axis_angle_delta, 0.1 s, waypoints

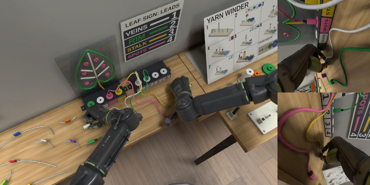R 562 -224 13, 11 -69 -72, 99 16 1, 0, tips 15 36 124, 16 60 126, 6 43 71, -9 40 63, -21 40 57. L 600 208 13, -1 71 -70, -100 -2 0, 1, tips 15 -36 124, 16 -60 125, 6 -44 72, -10 -40 63, -21 -40 58. Base. Camera 265 149 858, 40 -19 -90, -45 -89 -1

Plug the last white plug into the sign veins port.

right position: 0.2 0.2 1.3; rotation: -0.70 0.16 -0.70 0.6; gripper: 0.1; thumb: 0.2 1.4 -0.5; index: 0.3 -1.5 -0.5; middle: 0.0 0.0 -0.2; ring: 0.0 0.0 -0.2; little: 0.0 0.0 -0.2
left position: 0.1 -0.3 1.3; rotation: -0.15 -0.34 -0.93 0.5; gripper: 0.0; thumb: 0.1 -1.2 -0.4; index: 0.2 1.3 -0.5; middle: 0.0 0.0 -0.3; ring: 0.0 0.0 -0.2; little: 0.1 0.0 -0.2
base: 0.0 0.0 0.0
